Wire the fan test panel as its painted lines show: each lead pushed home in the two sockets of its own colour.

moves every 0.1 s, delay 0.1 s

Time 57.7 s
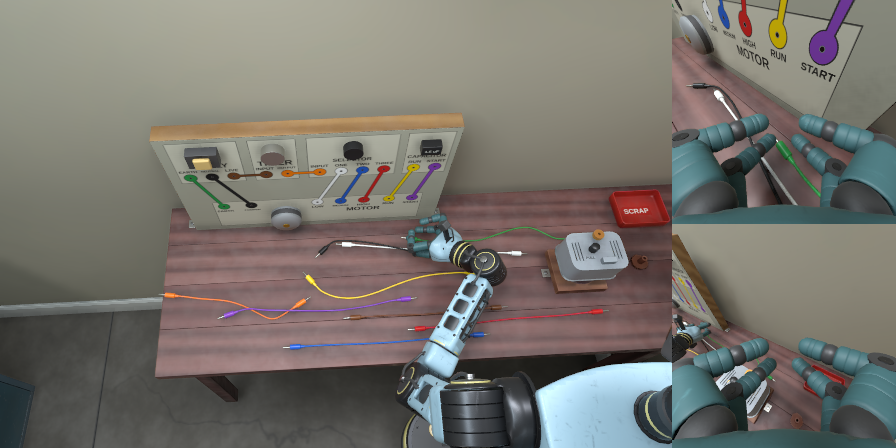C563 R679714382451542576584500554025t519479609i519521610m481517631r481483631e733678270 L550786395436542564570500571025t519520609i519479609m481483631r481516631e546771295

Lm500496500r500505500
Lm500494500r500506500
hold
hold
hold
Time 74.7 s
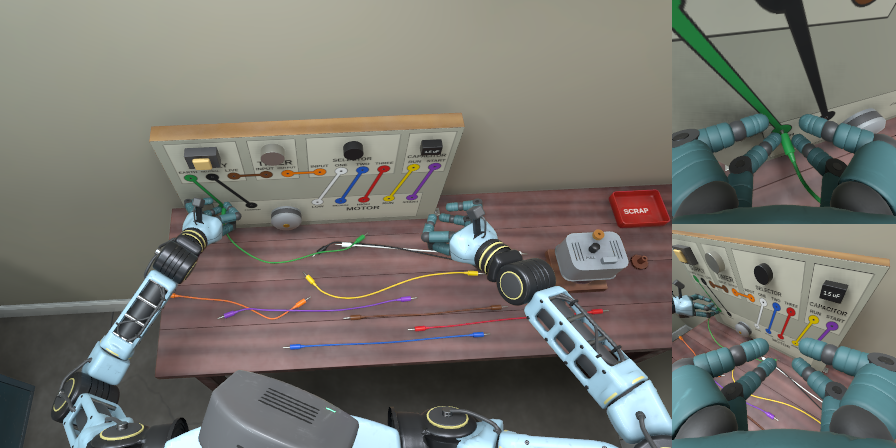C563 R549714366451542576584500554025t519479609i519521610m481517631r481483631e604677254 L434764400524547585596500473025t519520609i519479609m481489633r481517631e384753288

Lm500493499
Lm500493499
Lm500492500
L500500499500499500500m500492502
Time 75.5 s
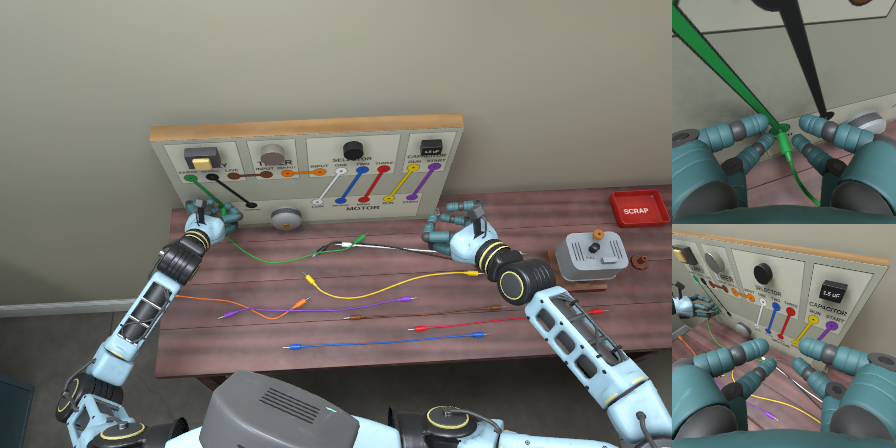C563 R550714366451542576584500554025t519479609i519521610m481517631r481483631e604677254 L435764399520547586598500478025t519520609i519479609m481481633r481517631e386755287

L502501488501480500500m500501499
L502501488501481500500e525515499
L501501491500486500500m500498498
hold
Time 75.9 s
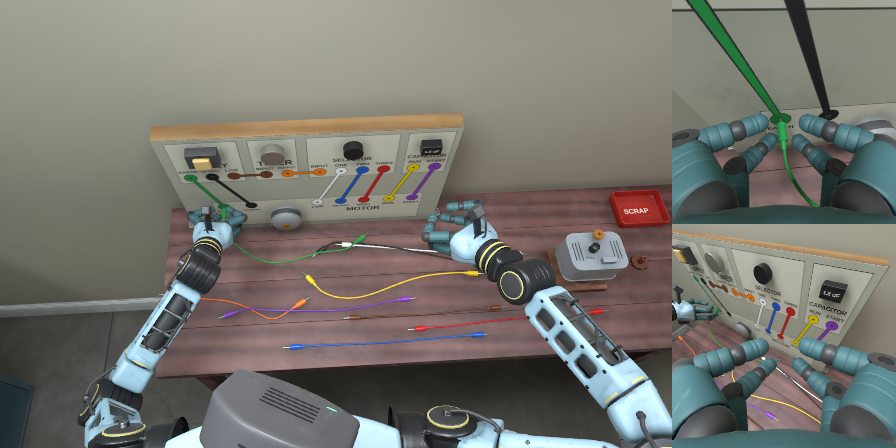C563 R550714366451542576584500554025t519479609i519521610m481517631r481483631e604677254 L435765396502547588600500498025t519520609i519479609m481485632r481517631e394761286

L499499497500496500500
hold
hold
L500500499
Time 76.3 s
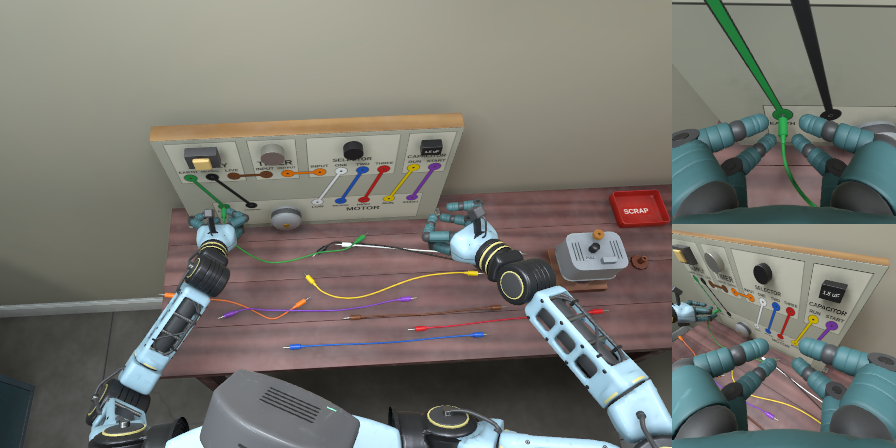C563 R550714366451542576584500554025t519479609i519521610m481517631r481483631e604677254 L435765395495547588600500505025t519520609i519479609m481484631r481517631e396762286

hold
Lm500508500r500492500
Lm500511498r500490499
Lm500511498r500489498
Lm500508498
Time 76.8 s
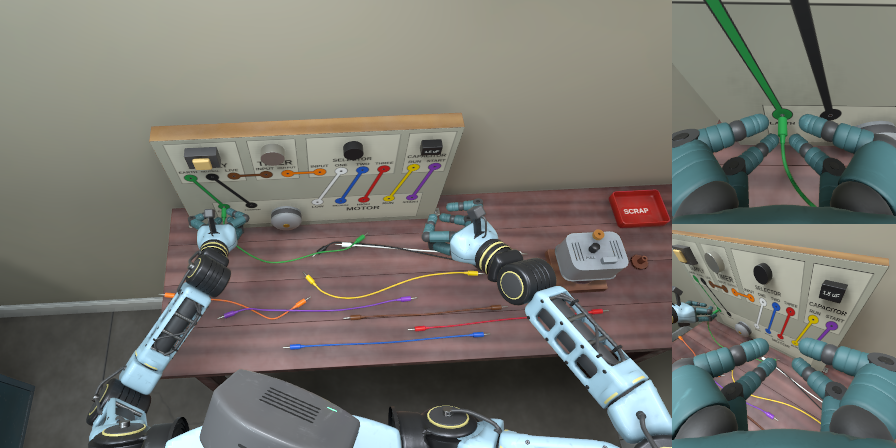C563 R550714366451542576584500554025t519479609i519521610m481517631r481483631e604678254 L435765395495547588600500506025t519520609i519479609m481489631r481512631e396762286

Lm500511496r500492498
Lm500514495r500488496
Lm500515493r500486494
Lr500485493
Lm500515492
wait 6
L500499504
L499500509
L499500512
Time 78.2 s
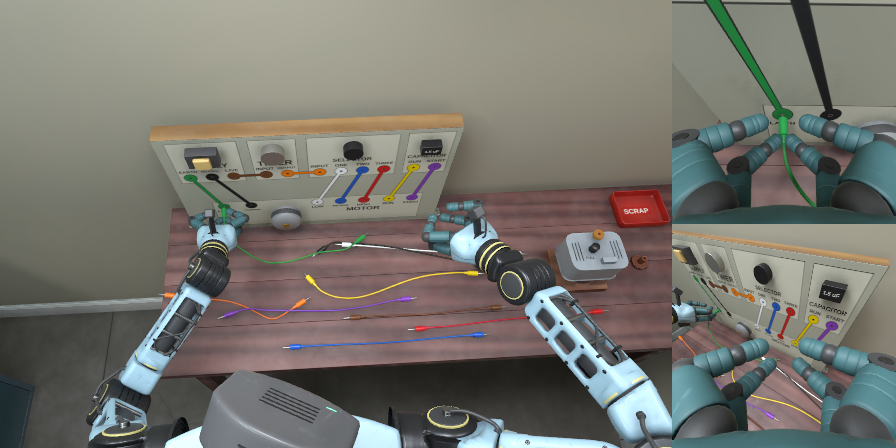C563 R550714366451542576584500554025t519479609i519521610m481517631r481483631e604678254 L435765395495547588600500506025t519520609i519479609m481491631r481508631e396762286

L499500514
L499501514m500507498r500493497
L498501513m500511497r500491496
L499501512r500488494
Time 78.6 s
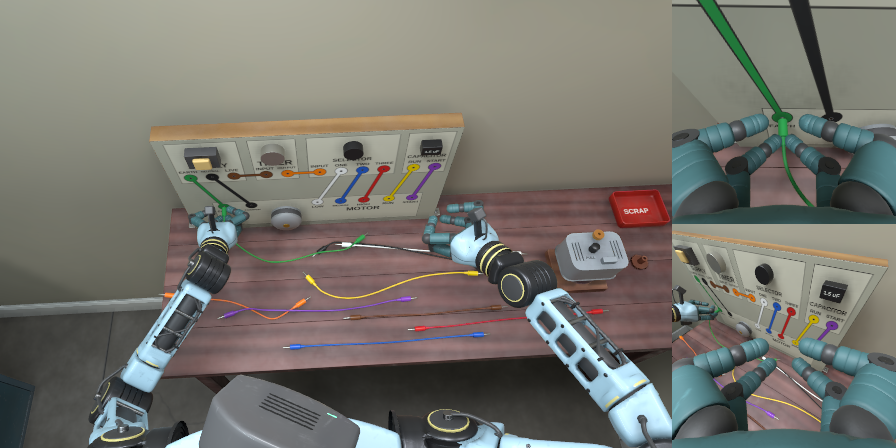C563 R550714365451542576584500554025t519479609i519521610m481517631r481483631e604677254 L435765397495548588600500506025t519520609i519479609m481491630r481508630e398761288

Lr500486493
L500500505m500512496
L500500502m500513495
L500500499
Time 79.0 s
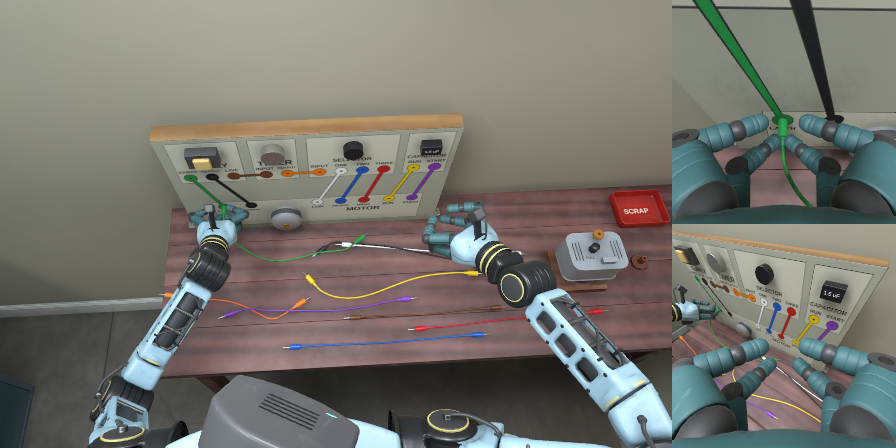C563 R550714365451542576584500554025t519479609i519521610m481517631r481483631e604678254 L435765397495548588600500506025t519520609i519479609m481490631r481507630e398761288

L500500497
L500500497
hold
Lm500510496r500495499
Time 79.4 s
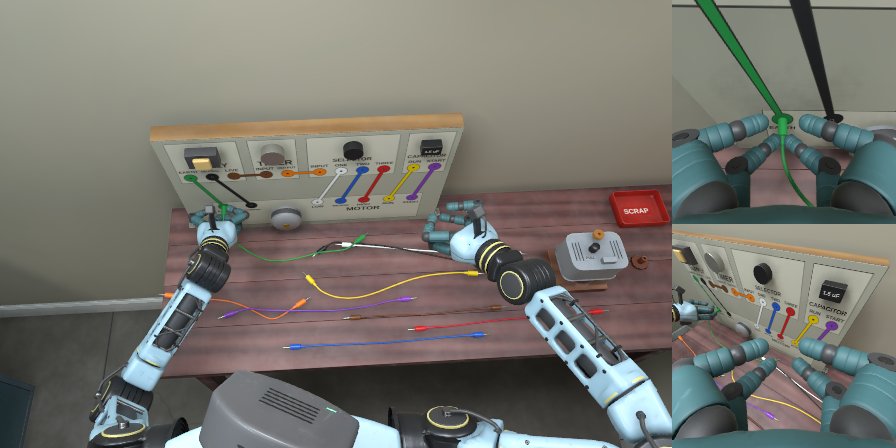C563 R550714367451542576584500554025t519479609i519521610m481517631r481483631e604678254 L435765397495547588600500506025t519520609i519479609m481490631r481507630e397762287

Lm500514494r500493498
Lm500515493r500491497
Lr500488495
Lm500503497r500502499
Lm500497498r500507499
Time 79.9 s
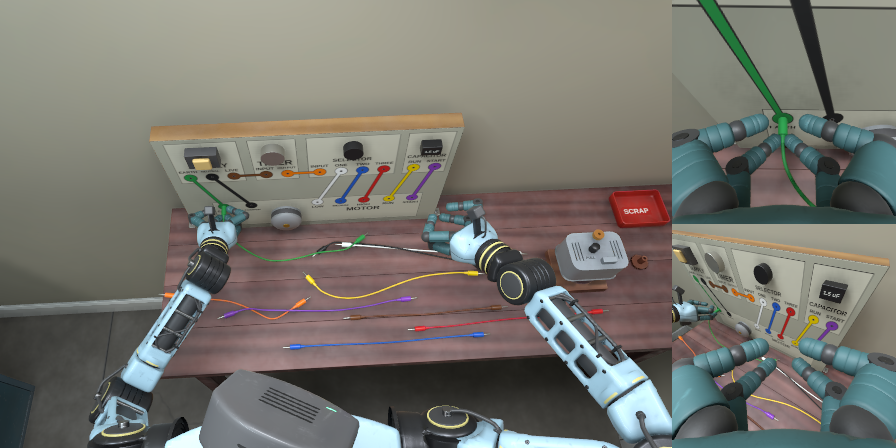C563 R550714366451542576584500554025t519479609i519521610m481517631r481483631e604678254 L435765396495547588600500506025t519520609i519479609m481490631r481508631e397762287

Lm500493499
Lm500493499r500507499
Lm500493500r500506500
Lm500498501r500503501
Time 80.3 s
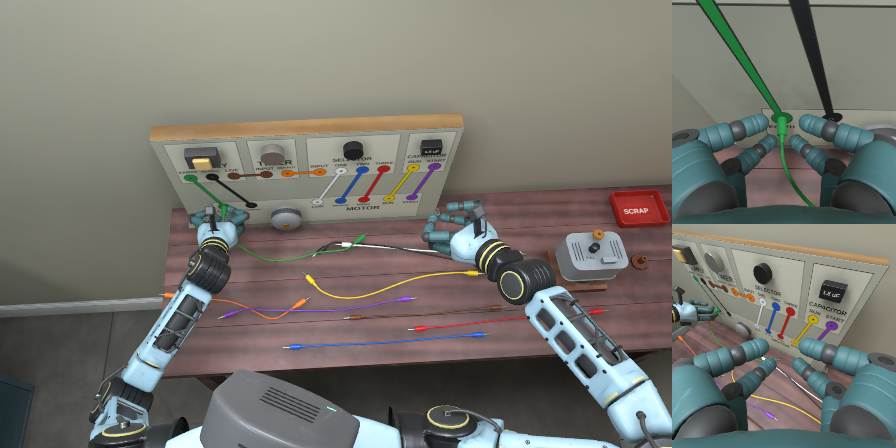C563 R550714366451542576584500554025t519479609i519521610m481517631r481483631e604678254 L435765396495547588600500506025t519520609i519479609m481484629r481515629e397762287

hold
hold
Lm500501501
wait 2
L503489488500501500500
L508479477500503500500e492498495
